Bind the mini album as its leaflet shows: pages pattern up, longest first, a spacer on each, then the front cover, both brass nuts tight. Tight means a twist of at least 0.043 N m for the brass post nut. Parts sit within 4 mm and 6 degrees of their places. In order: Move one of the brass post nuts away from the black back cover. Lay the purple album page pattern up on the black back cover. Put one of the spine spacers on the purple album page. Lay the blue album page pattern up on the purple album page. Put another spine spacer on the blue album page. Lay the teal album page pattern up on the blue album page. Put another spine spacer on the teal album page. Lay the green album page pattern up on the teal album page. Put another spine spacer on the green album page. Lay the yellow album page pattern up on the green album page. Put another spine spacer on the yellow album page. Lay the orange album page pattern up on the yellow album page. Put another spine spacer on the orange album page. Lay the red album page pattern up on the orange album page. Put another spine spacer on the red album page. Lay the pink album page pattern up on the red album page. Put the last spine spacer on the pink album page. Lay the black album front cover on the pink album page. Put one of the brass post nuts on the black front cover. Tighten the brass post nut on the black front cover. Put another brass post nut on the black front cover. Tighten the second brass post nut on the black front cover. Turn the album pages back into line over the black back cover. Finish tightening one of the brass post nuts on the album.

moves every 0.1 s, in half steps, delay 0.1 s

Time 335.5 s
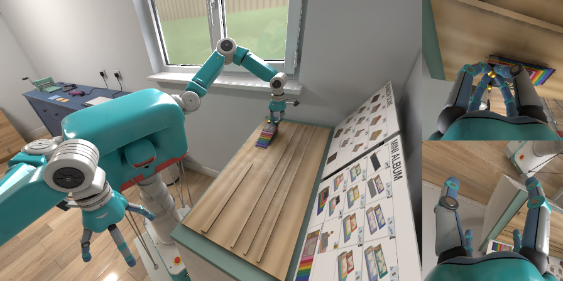C533 R432597314499600500580501560126t500427623i572500623m500572623r428500623e369575300 L564632481500600500536500407011t500512622i513500622m500488623r488500622e507544509

L498502502500606502500
L498500502500614500500
L498500502500616500500
L498500502500618502500
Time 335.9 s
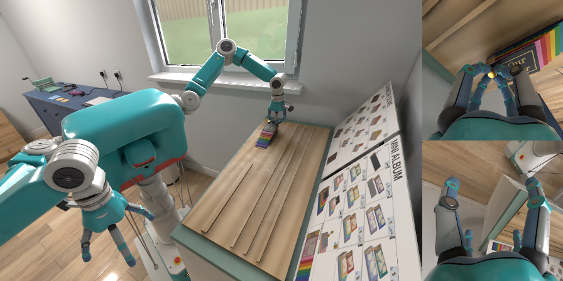C533 R432597314499600500580501560126t500427623i572500623m500572623r428500623e369575300 L564632481501600500461500408011t500512622i513500622m500488622r488500622e507545510

L498500500500618502500e500514510
L498500500500618500500i490500495m499511494
L498500502500618500500
L498500502500616502500
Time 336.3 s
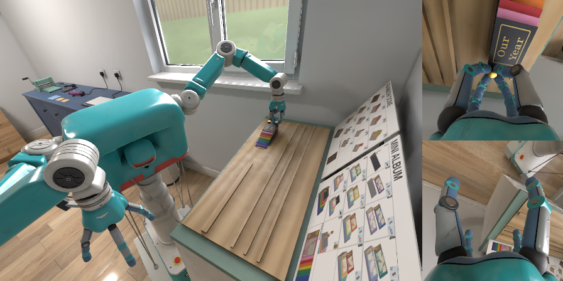C533 R432597314499600500580501560126t500427623i572500623m500572623r428500623e369575300 L564632481501600500404501471011t500512622i512500622m500488622r488500622e507547512

L498502500500616502500
L498500500500616502500
L498500500500618500500
L498500500500616500500
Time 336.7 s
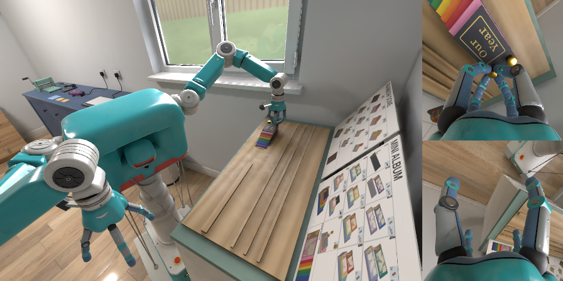C533 R432597314499600500580501560126t500427623i572500623m500572623r428500623e369575300 L564633481500600500416500554011t500512622i512500622m500488622r488500622e507548513

L498500502500618502500m499511494r511500494
L498500502500618502500
L498500500500616502500
L498500500500618500500
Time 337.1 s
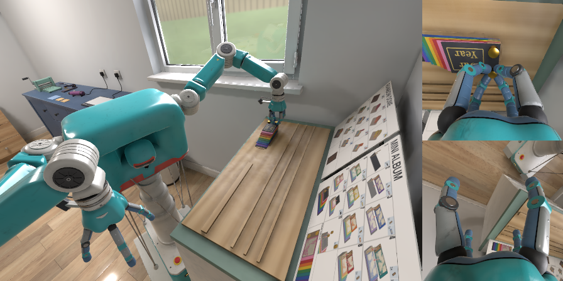C533 R432597314499600500580501560126t500427623i572500623m500572623r428500623e369575300 L564633481500600500487500599010t500512622i512500622m500488622r488500622e507549513

L498500500500618500500t500492495m499511494
L498500502500616502500t500491495m499511494
L498500502500618502500i490500495m499512494r512500494e501510506
L498500502500616500500t500490495i488500494m499513494r513500493
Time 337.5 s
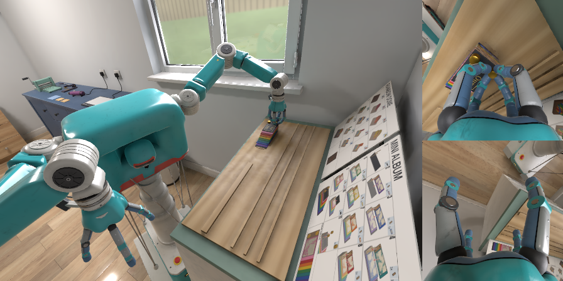C533 R432597314499600500580501560126t500427623i572500623m500572623r428500623e369575300 L564633481500600500567500574010t500512622i512500622m500488622r488500622e507550514

L498500502500618500500t500489494i487500493m499514493r514500492
L498500502500618502500m499514493
L498500502500608502500t500490494i488500494m499513493
L498500502500568500500m499513493r513500493
